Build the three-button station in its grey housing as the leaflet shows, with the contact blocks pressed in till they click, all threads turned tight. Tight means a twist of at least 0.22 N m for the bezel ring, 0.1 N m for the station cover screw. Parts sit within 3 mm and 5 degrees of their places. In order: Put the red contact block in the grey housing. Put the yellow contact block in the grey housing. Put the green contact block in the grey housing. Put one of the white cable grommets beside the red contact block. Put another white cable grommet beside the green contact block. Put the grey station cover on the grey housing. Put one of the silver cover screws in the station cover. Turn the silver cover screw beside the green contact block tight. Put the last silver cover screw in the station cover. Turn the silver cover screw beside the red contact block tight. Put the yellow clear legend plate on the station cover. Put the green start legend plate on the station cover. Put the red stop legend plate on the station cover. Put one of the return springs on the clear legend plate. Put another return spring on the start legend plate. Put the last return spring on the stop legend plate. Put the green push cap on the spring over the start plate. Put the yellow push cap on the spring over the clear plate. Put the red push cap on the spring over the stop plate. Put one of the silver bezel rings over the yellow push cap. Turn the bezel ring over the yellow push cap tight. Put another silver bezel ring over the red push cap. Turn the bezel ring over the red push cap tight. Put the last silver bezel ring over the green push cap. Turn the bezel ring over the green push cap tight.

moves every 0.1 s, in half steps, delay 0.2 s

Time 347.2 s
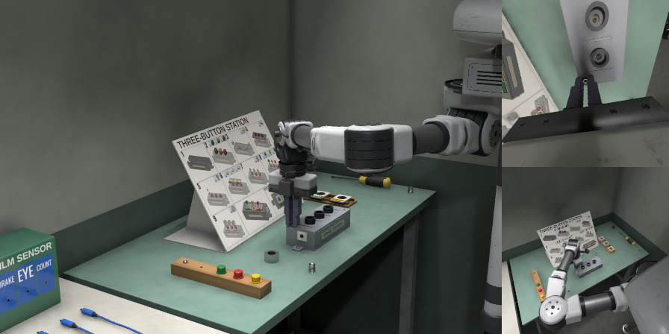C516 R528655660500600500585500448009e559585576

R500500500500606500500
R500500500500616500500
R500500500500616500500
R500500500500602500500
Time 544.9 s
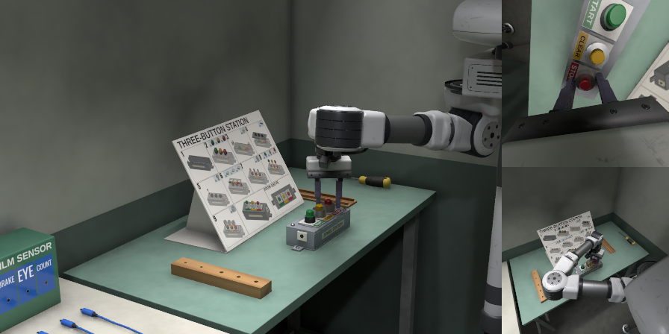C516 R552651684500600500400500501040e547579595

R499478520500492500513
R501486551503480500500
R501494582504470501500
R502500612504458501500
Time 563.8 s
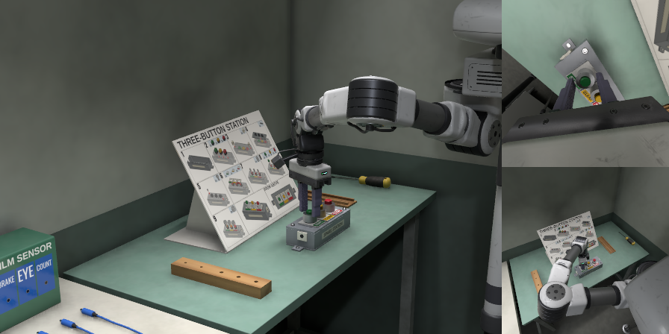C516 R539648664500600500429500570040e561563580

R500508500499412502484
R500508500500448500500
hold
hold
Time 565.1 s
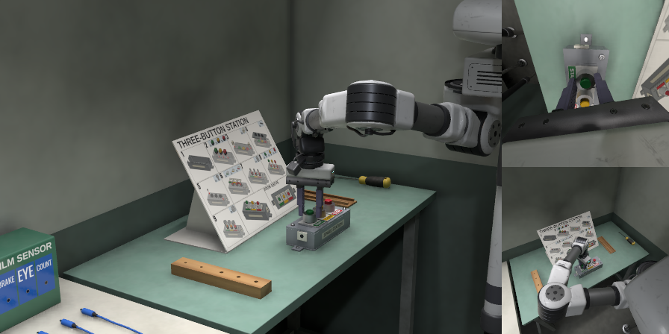C516 R539650664500600500414500551033e560567580

R500500500500628500500
R500500500500628500500
R500500500501628498500
R500500500501628498500
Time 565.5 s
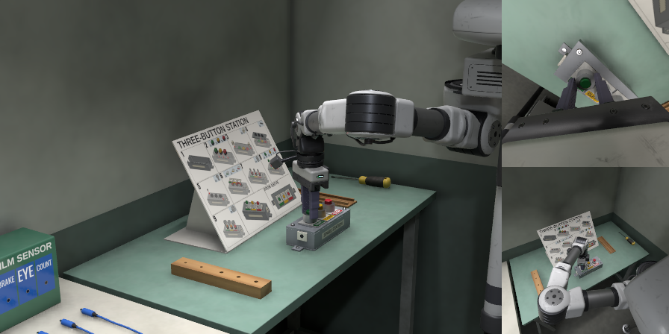C516 R539650664500600500487500599033e560570579

R500500500501628498500e498520496
R500500500501628498500
R500500500501626498500
R500500500501628498500
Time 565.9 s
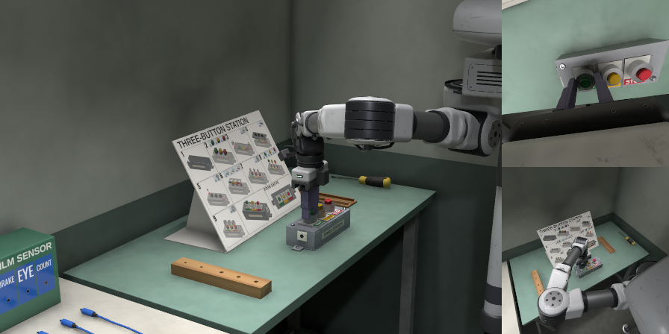C516 R539650664500600499569500572033e559574578

R500500500501628498500
R500500500501628498500
R500500500501628498500
R500500500501628498500e500520497
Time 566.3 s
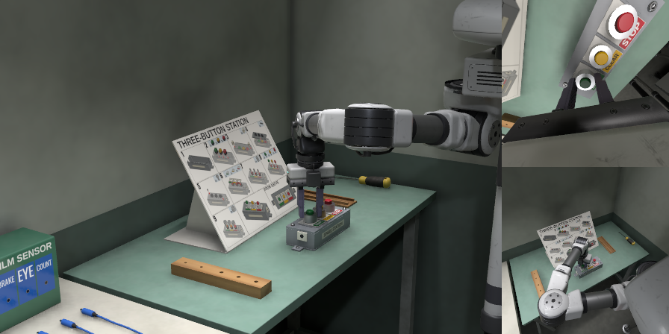C516 R539650664499600499600501492033e559576578

R500500500500628497500
R498500499500628497500
R498500499500628497500
R498500499498626499500
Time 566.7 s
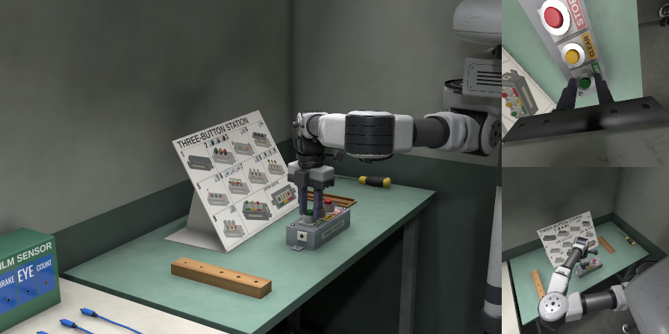C516 R539650664499600500546500411033e559579577

R499500502500626500500
R499500502500628500500
R499500502500628500500
R499500502500626500500
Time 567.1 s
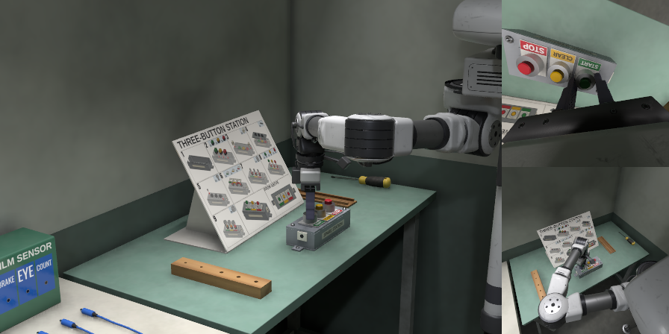C516 R539651664500600500471500404033e559580577

R499500502501612498500e500512497
R499500502501590498500
R499500502500554500500
hold
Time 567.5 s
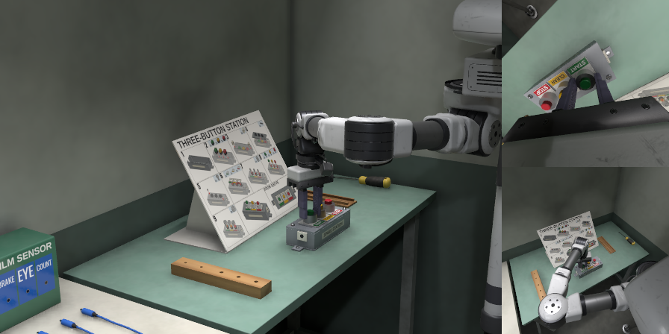C516 R539651664500600500410500457033e559582577

hold
hold
R499500502501500498510
R499500502501500498506
hold
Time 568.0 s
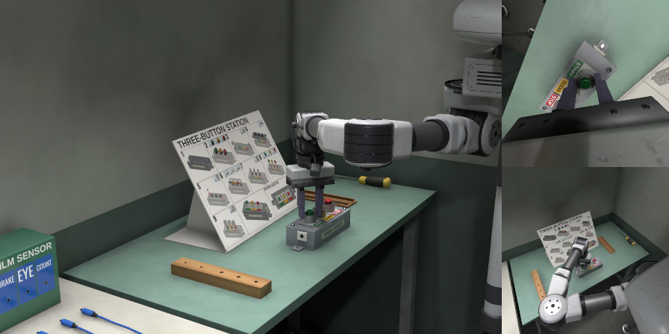C516 R539651664500600500404500472033e559582577

hold
R500500500
hold
hold
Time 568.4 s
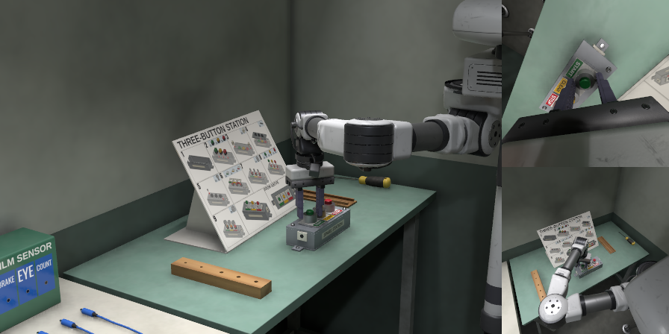C516 R539651664500600500404500472039e559582577

hold
R500492500
R500486500500494500500
R500488500499466502500
R500496500499434502500
R500500500500402500500
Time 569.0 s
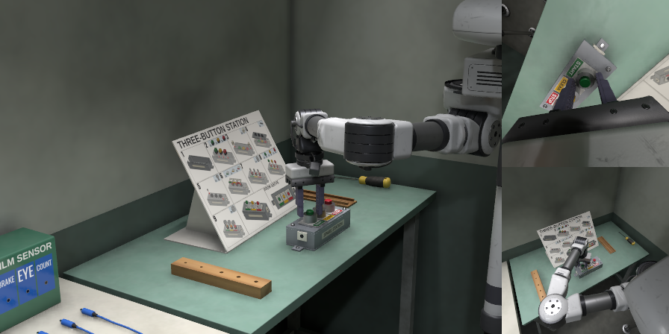C516 R539649664500600500405500469039e559581577

R500500500500384500500
R500500500499374502500
R501500498499372502500e501496498
R501500498500372500500
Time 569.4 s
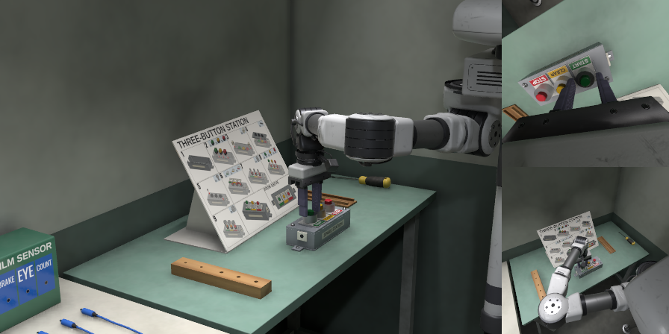C516 R539649664500600500448500415039e559578577

R500500500500372500500
R500500500500372500500
R502500501500374500500
R500500500500374500500
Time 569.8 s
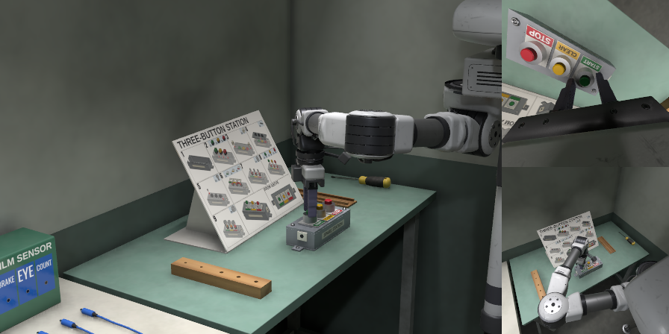C516 R539649664500600500534500406039e559577577

R500500500500372500500
R500500500500372500500
R500500500500372500500
R500500500497372500500
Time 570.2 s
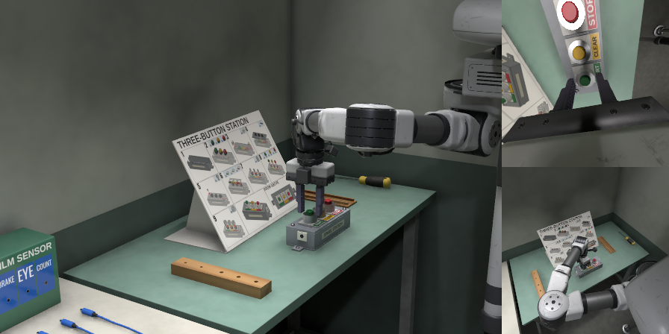C516 R539649664500600500595500468039e560574577

R500500500497372500500
R500500500500374500500
R500500500500372500500e503488500
R500500500500372500500
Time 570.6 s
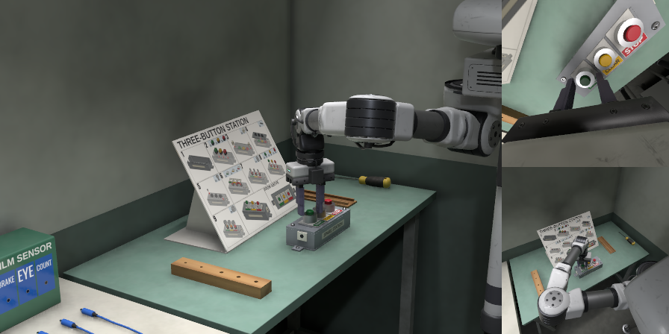C516 R539649664500600500578500563039e560569579

R500500500499372502500
R500500500499374502500
R500500500499372502500
R500500500500372500500
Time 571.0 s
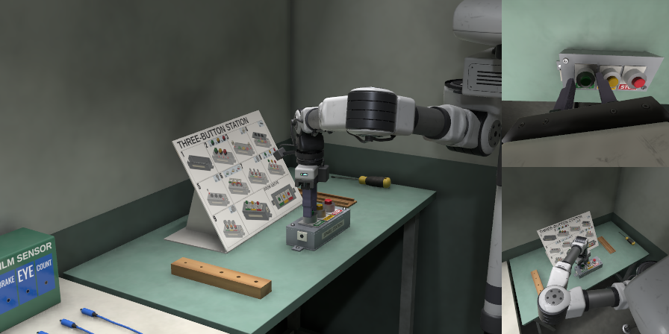C516 R539649664500600500511500599039e560566580

R500500500500372500500e502492504
R500500500500374500500e498518496
R500500500500376500500
R500506500500388500500e499502502
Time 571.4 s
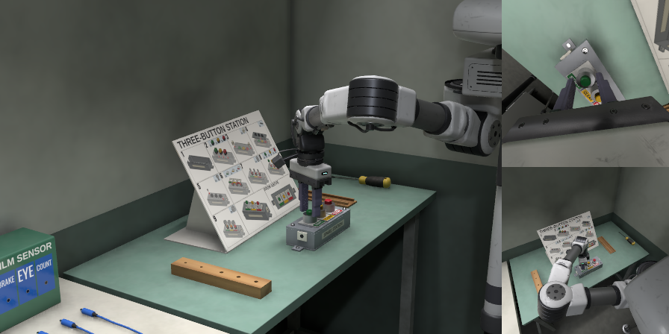C516 R539649664500600500429500571039e561564580

R500512500497408500485
R500512500498446499500
R500506500500478500500
hold
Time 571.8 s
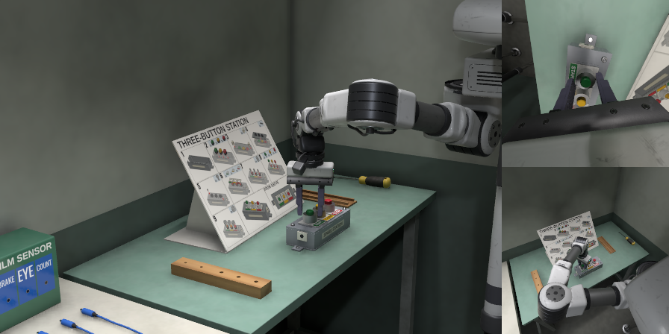C516 R539650664500600500400500506039e560564581

R500500500500506500500
R500500500500534500500
R500500500500568500500
R500500500500598500500
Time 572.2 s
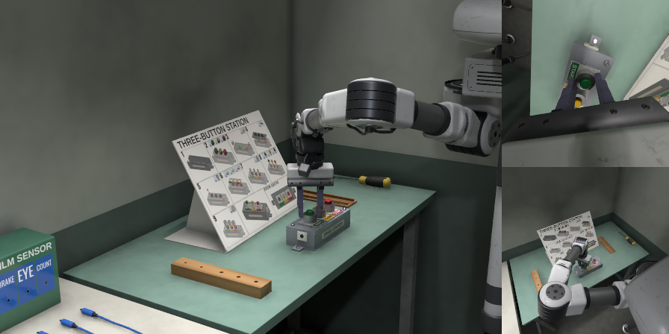C516 R539650664500600500400500505034e560564581

R500500500500616500500
R500500500501626498500
R500500500501628498500
R500500500501628498500
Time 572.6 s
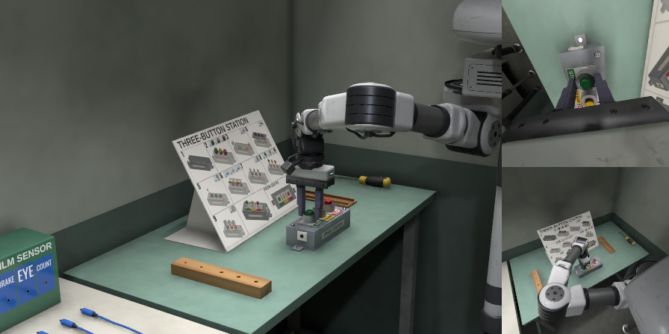C516 R539651664500600500427500569034e560567580

R500500500503628500500e501524490
R500500500503628500500
R500500500503628500500
R500500500501628498500
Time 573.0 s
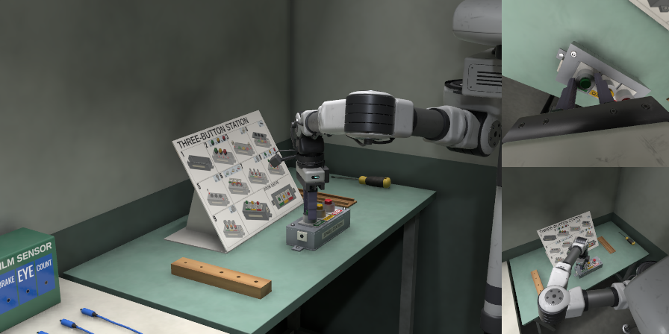C516 R539651664500600500508500600034e559571579

R500500500501626498500
R500500500501626498500
R500500500503628497500
R500500500503628497500
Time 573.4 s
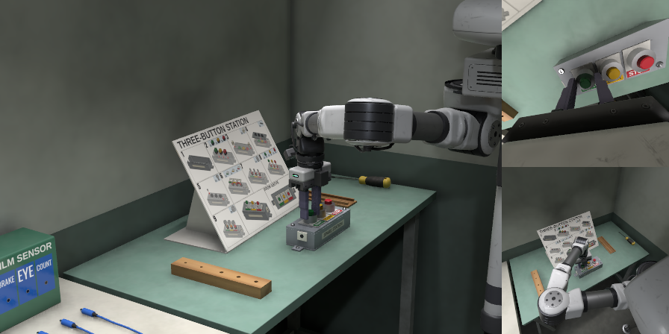C516 R539651664500600499583501556034e559573578

R500500500503628497500
R500500500501628498500e500518497
R500500500500628497500
R500500500500628497500
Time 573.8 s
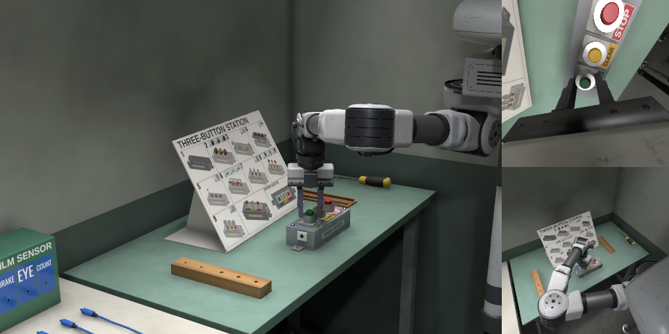C516 R539651664499600500596501470034e559576577

R500500500500628497500
R500500500498628499500
R500500500500628500500
R500500500500628500500
